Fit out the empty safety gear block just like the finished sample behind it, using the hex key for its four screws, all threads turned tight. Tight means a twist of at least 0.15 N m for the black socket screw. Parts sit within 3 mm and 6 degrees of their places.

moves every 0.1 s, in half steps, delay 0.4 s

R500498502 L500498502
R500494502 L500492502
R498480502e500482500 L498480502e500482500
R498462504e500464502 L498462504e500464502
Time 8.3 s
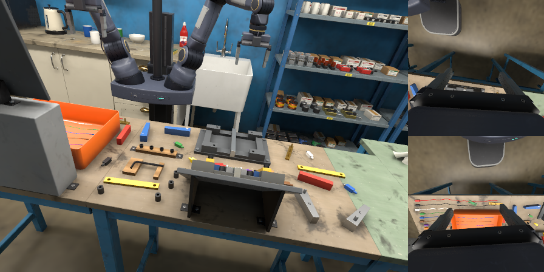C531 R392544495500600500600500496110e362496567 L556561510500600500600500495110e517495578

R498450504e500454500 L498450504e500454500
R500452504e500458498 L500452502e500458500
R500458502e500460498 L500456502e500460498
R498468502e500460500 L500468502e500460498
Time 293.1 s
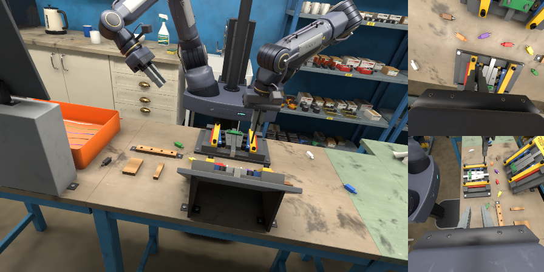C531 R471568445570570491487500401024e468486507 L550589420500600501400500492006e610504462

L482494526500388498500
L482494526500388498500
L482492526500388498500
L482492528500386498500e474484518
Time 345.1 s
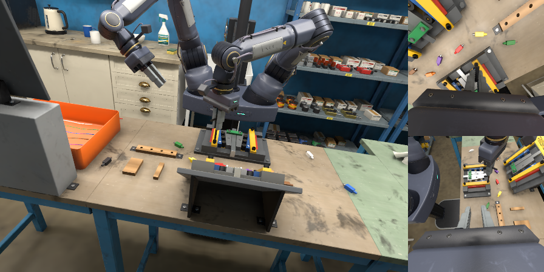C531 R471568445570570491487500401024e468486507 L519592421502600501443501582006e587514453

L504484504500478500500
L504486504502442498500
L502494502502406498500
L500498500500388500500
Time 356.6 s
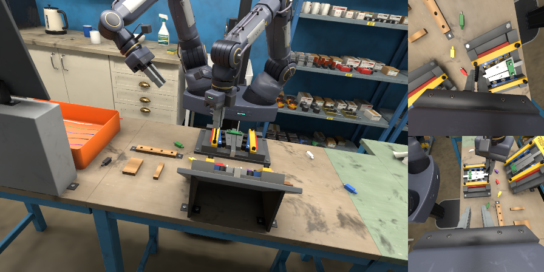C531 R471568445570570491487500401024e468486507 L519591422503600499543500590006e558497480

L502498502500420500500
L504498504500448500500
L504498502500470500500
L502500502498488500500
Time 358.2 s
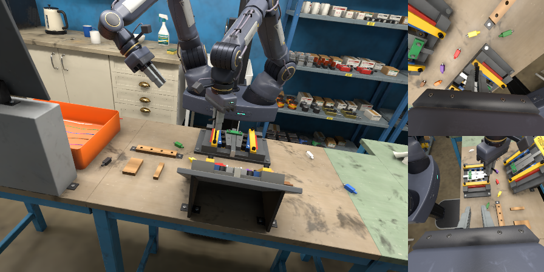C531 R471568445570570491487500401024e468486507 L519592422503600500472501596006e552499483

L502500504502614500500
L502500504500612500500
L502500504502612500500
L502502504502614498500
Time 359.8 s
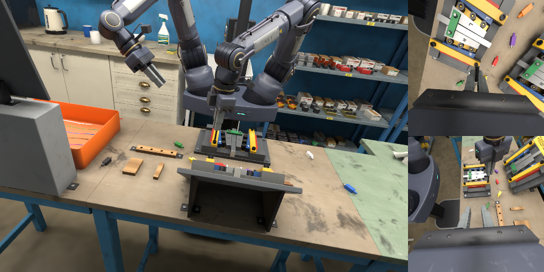C531 R471568445570570491487500401024e468486507 L519592421497600500504500400006e579502464

L504502504502612498500
L506502504502614500500
L506502504502614500500
L504502504502612500500
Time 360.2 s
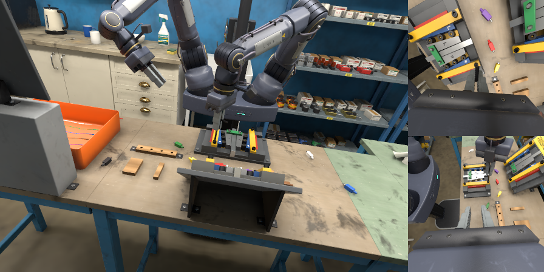C531 R471568445570570491487500401024e468486507 L519592421498600502428500431006e583506459

L504502504500612498500
L504502504500612498500
L506502504502614500500
L506502504502604500500
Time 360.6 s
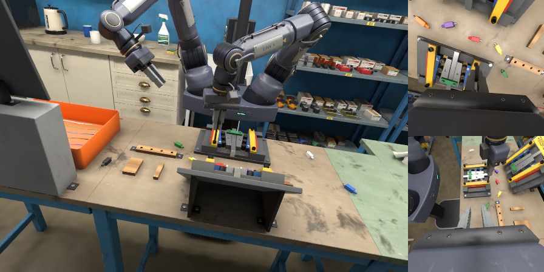C531 R471568445570570491487500401024e468486507 L519592421500600503400500499006e585510456

L504502504502568498500
hold
hold
hold
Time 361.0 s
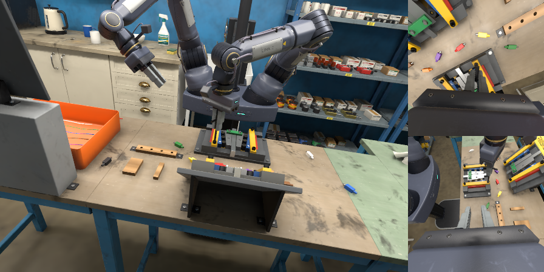C531 R471568445570570491487500401024e468486507 L519592421502600501438501579006e588514452

L504492504502492500500
L504484504502478500500
L504486504502440498500
L502494502500404498500
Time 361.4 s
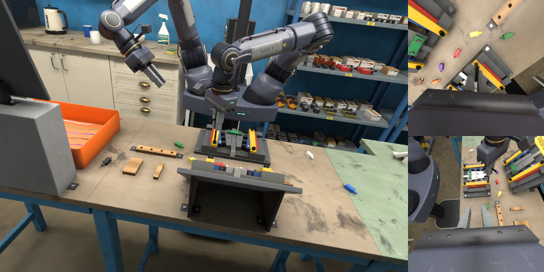C531 R471568445570570491487500401024e468486507 L519592421503600501448501585006e587515452

L500498502500388500500e492488510
L502498502500386500500
L502498502500386500500
L500498502500388500500
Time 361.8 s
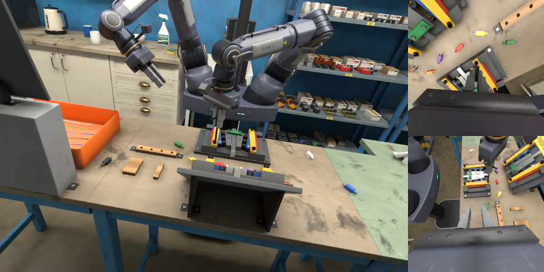C531 R471568445570570491487500401024e468486507 L519591422503600502425500566006e587513453

L500500502500388500500
L502500500500386500500
L502498502500386500500
L502498502500386500500
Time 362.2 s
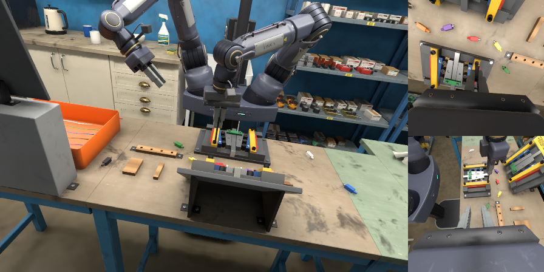C531 R471568445570570491487500401024e468487507 L519591422500600503401500486006e585510456

L502498502500386500500
L502498502500388498500
L502498500500388500500
L502498500500388500500
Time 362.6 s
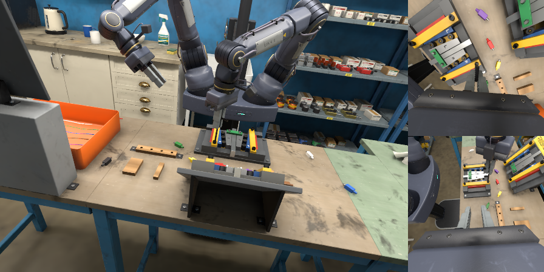C531 R471568445570570491487500401024e468487507 L519591422497600502454500411006e582504461

L502498502500386500500
L502500502500388500500
L502500502500386500500
L502498502500384500500
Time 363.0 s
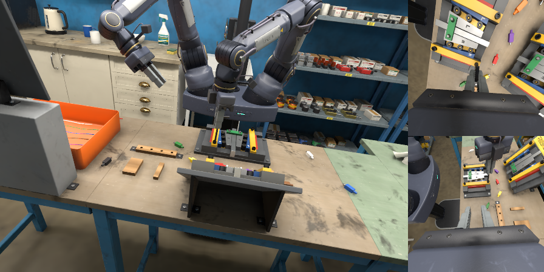C531 R471568445570570491487500401024e468487507 L519591421497600499526500403006e579501465

L502498502500384500500
L502500502500388500500
L502500502500388500500
L502498502500388500500
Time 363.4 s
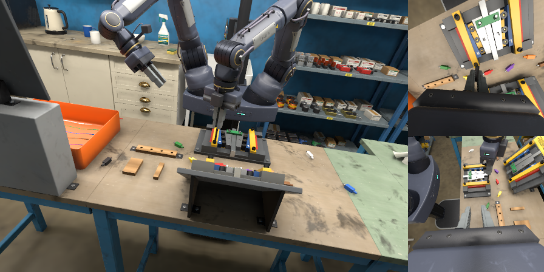C531 R471568445570570491487500401024e468487507 L519591421499600497590500456006e573498470

L504498502500390500500
L504498502500384500500
L502498502500386500500
L502498502498388500500
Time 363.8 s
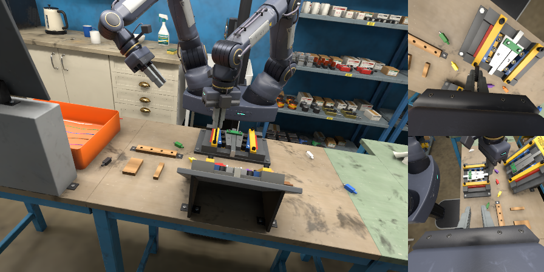C531 R471568445570570491487500401024e468487507 L519591421501600497589500546006e564497477

L502500502498386500500
L502500502500390500500
L502500502500404500500
L502498502500422500500
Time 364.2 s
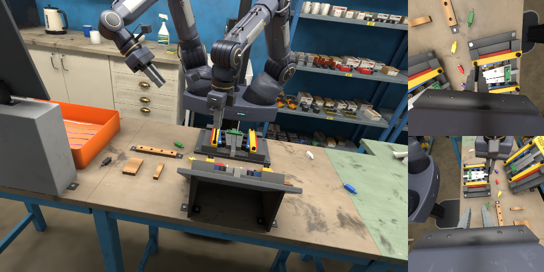C531 R471568445570570491487500401024e468487507 L519591422503600499523500597006e556498481

L502498504500448500500
L502498502500470500500
L504500502500488500500
L504502502
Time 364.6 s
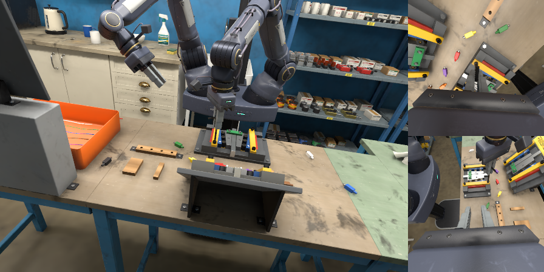C531 R471568445570570491487500401024e468487507 L519591422503600501459500591006e551499484

L502504502
L502506502
L502508502
hold
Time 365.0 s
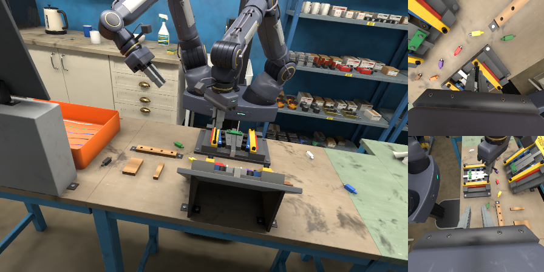C531 R471568445570570491487500401024e468487507 L519591422503600502442500581006e549500485

L502508502500500502500
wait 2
L502502502
L502498502
hold
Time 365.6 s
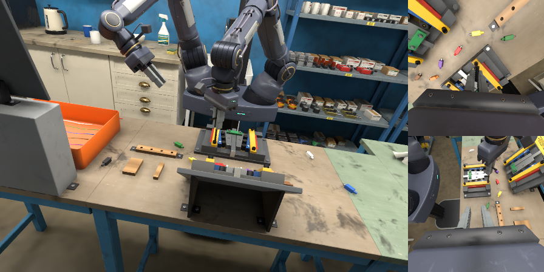C531 R471568445570570491487500401024e468487507 L519591422503600502442500581006e549500484

L502498500
hold
L502500502
L502504502
L502506502
hold
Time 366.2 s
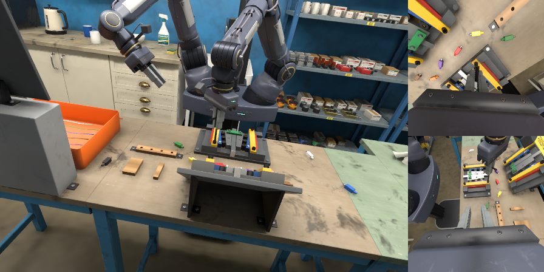C531 R471568445570570491487500401024e468487507 L519591422503600502442500581006e550500484

hold
hold
L502500502500546500500
L504502502500592500500
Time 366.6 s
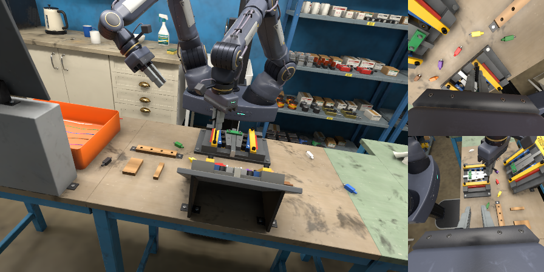C531 R471568445570570491487500401024e468487507 L519592421502600502442500581006e549500484

L504502502500612500500
L504500502500612500500
L504500502500610500500
L504500502500610500500
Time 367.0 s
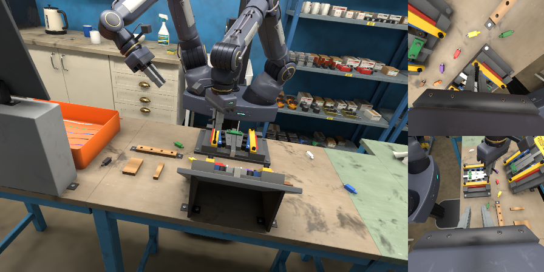C531 R471568445570570491487500401024e468487507 L519593421503600501461500592006e550500484

L502500502500612500500
L502500502502614498500
L502500502502614498500
L504500504500612500500
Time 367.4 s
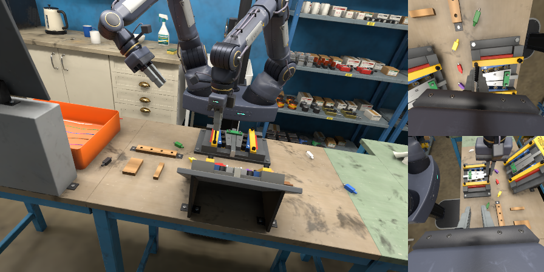C531 R471568445570570491487500401024e468487507 L519593421502600498551501586006e559498479

L504500504500612500500
L502500504502610500500
L502500504502612498500
L504502504502612498500
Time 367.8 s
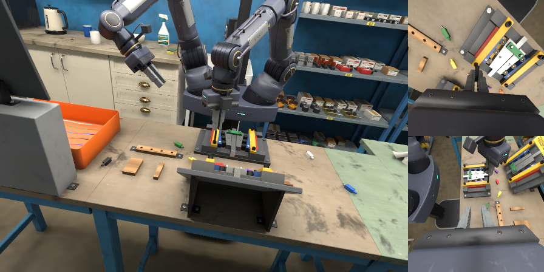C531 R471568445570570491487500401024e468487507 L519593421501600497596500529006e564497476

L504502504502612500500
L504502504502610500500
L504502504500610498500
L504502504500612498500
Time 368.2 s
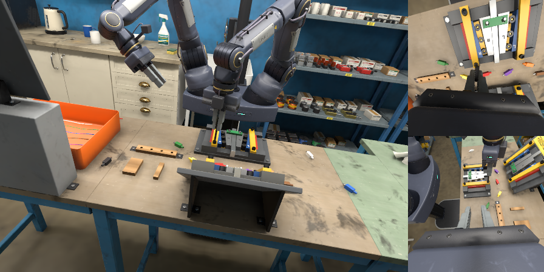C531 R471568445570570491487500401024e468487507 L519593421498600497586500448006e571498471

L504502504500612498500
L504502504502610500500
L504502504502612500500
L504502504500610498500
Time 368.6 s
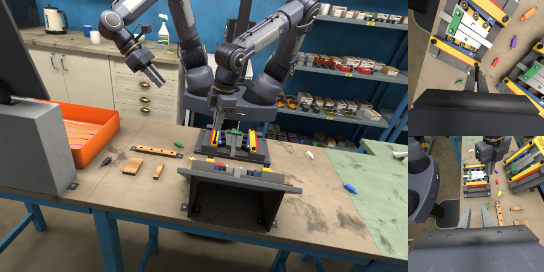C531 R471568445570570491487500401024e468487507 L519593421497600499519500402006e578501466

L504502504500610498500
L504502504500610500500
L504502504502614500500
L504502504502608500500
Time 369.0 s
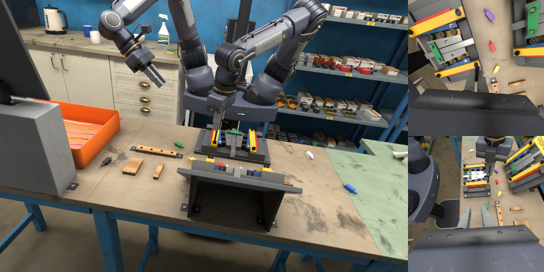C531 R471568445570570491487500401024e468487507 L519593421497600502440500420006e582505460

L504502504502590500500
L504502504500572500500
L504502504500552498500
L504502504502534498500
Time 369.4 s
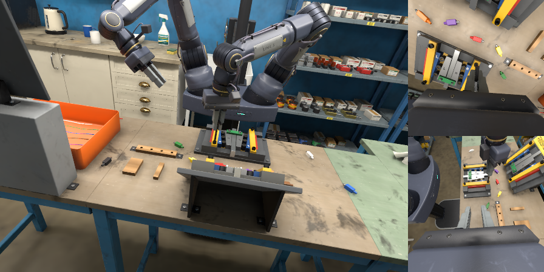C531 R471568445570570491487500401024e468487507 L519593421500600503400500490006e585509456

L504502504502528498500
L504502504502528498500
L504502504502528498500
L504502504502528498500e504514490
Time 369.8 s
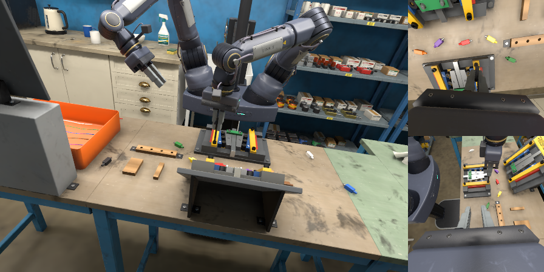C531 R471568445570570491487500401024e468487507 L519593421501600502407500538006e586512454

L504502504502528498500
L504502502502526500500
L504502502500520500500
L504502502500514498500
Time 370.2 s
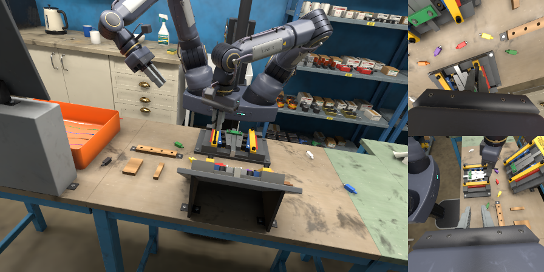C531 R471568445570570491487500401024e468487507 L519593421502600502417500556006e587513453

L504502502502510498500
L504502502502508498500
L504502502500510498500
L504502502500510498500
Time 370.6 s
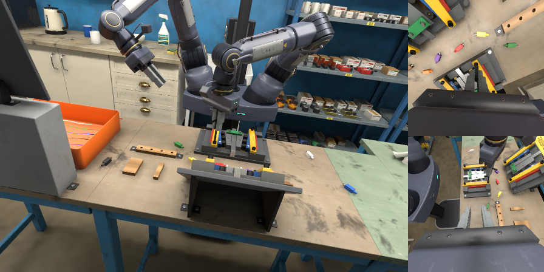C531 R471568445570570491487500401024e468486507 L519593422502600502429500570006e588515452

L502498502500498500500
hold
hold
hold
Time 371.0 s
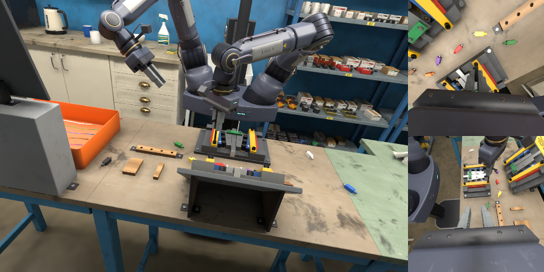C531 R471568445570570491487500401024e468486507 L519593422502600502433500574006e588515452

hold
L502498502500490500500
L502496502500482500500
L502488502500486500500
L502478502500492500500
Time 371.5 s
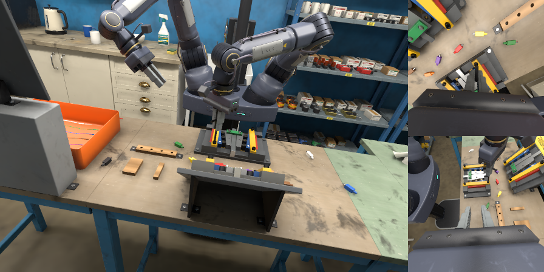C531 R471568445570570491487500401024e468486507 L519593422502600502432500573006e588515452

L506480506500480500500
L510490510498460500500
L518496514498428498500
L526494518498404498500
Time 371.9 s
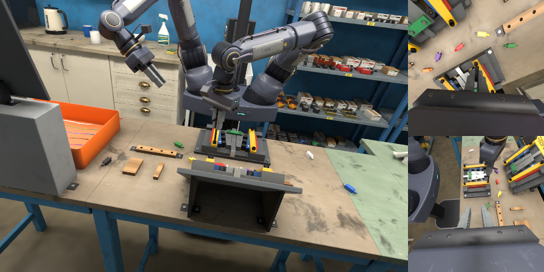C531 R471568445570570491487500401024e468486507 L519591422502600502425500566006e587514452

L528494520498390498500
L526494520500384496500
L524494520500382496500
L524494520498384496500
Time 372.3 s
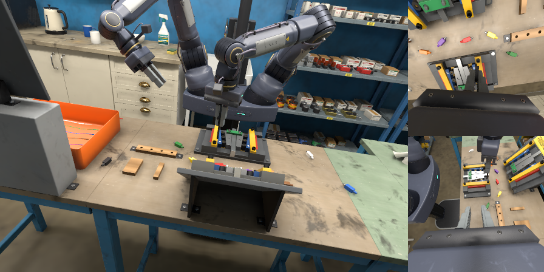C531 R471568445570570491487500401024e468486507 L522589424502600502405501532006e588510455

L526494520498386498500
L526494520498384498500
L526494518498384496500
L524494520498384496500
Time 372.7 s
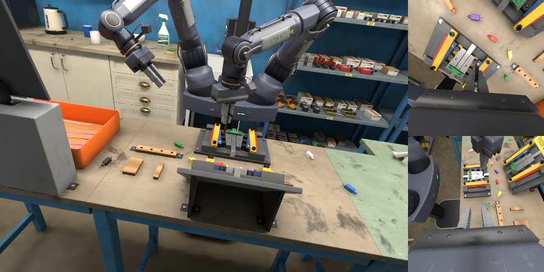C531 R471568445570570491487500401024e468486507 L528588428502600502419503441006e590501463

L524494520498386496500
L526494518498386496500
L526494518498386498500
L526494520498386498500
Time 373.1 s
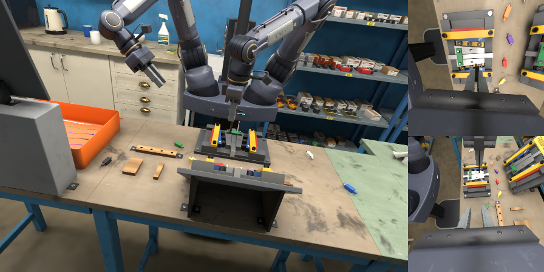C531 R471568445570570491487500401024e468486507 L533587432502600502493503400006e589494471

L526494520498386496500
L524494518498382496500
L524494518498384498500
L526494520498384498500
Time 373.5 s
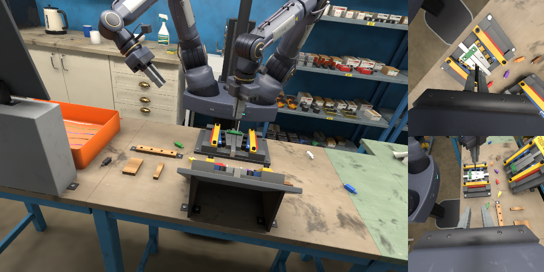C531 R471568445570570491487500401024e468486507 L538586435502600503570500429006e589489478

L526494520498386496500
L526494520498382496500
L524494520498384496500
L524494518498386498500
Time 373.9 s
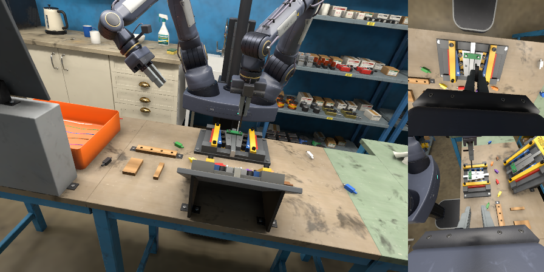C531 R471568445570570491487500401024e468486507 L542586439502600503600498497006e588486484

L526496518498384498500
L526496520498384496500
L524494520498386496500
L524494520498386496500
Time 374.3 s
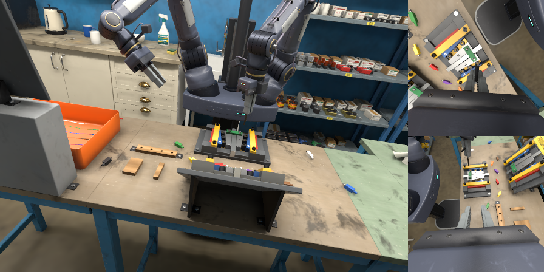C531 R471568445570570491487500401024e468486507 L548584443502600503559496581006e587482493

L524494518498388496500
L524494518498394496500
L520496514498416498500
L514498510498442498500e476498524
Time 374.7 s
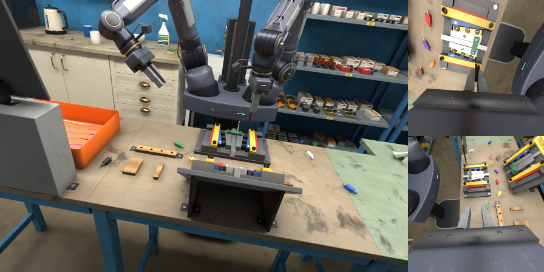C531 R471568445570570491487500401024e468486507 L553584446502600503487497599006e586481498

L508498504498472498500e474500516
L502498504
L502498502500498500500
hold
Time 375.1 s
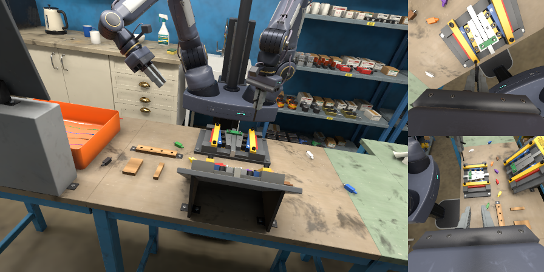C531 R471568445570570491487500401024e468487507 L557583449502600503424500564006e584479506

hold
L500500502
hold
hold
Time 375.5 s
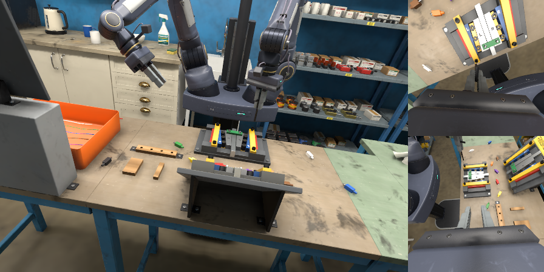C531 R471568445570570491487500401024e468486507 L557583449502600503421500561006e582479507

hold
L502508504500502500500
L500516504e478504496
L500518504502502500500e472506496
L500518502e474506496
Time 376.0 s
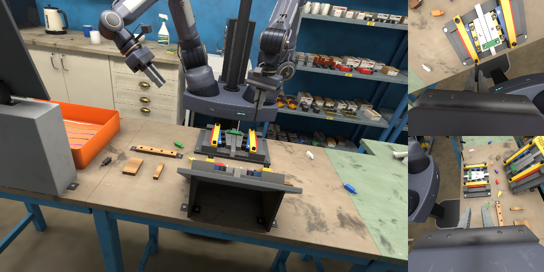C531 R471568445570570491487500401024e468486507 L557583449502600503421500561006e582479506

L502518502e478506496
L502514502e480504498
L502510502e482504500
L502508502e484504500
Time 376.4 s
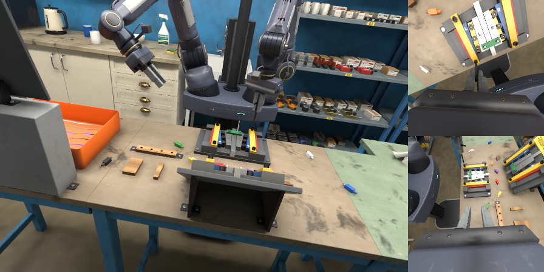C531 R471568445570570491487500401024e468486507 L557586450503600504422500562006e579480506

Le490502500
L502502502
L502504502
L502506502
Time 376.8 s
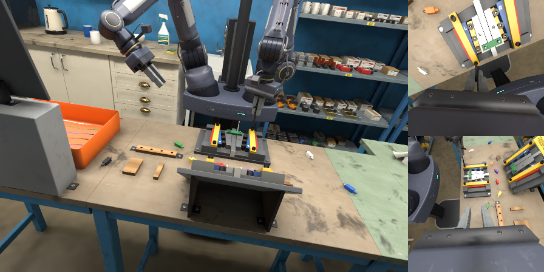C531 R471568445570570491487500401024e468487507 L557590450503600504422500562006e574481505

L502504502
hold
hold
L502498502
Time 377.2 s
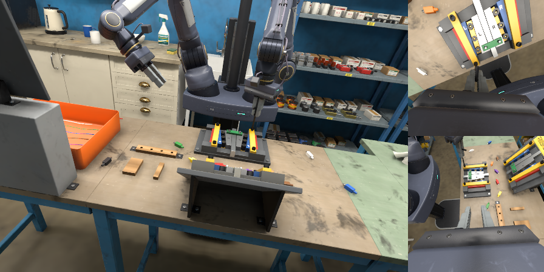C531 R471568445570570491487500401024e468487507 L557590450502600504422500562006e573481505

L502494502
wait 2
L502500500
L502502500
L502504502
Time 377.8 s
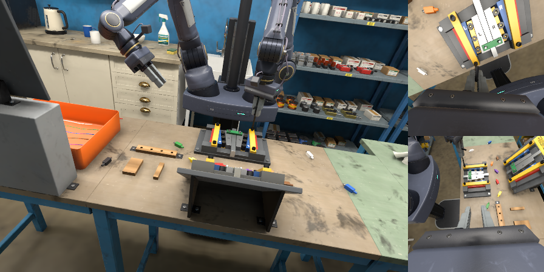C531 R471568445570570491487500401024e468487507 L557590450502600504422500562006e573481506

L502506502
hold
hold
hold
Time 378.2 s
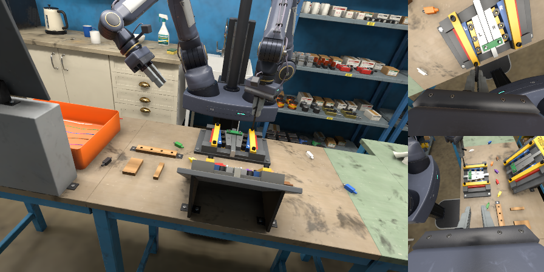C531 R471568445570570491487500401024e468487507 L557590450502600504422500562006e573481505

hold
L502500502
L502496502
L502494502
L500496502
hold
L500502500
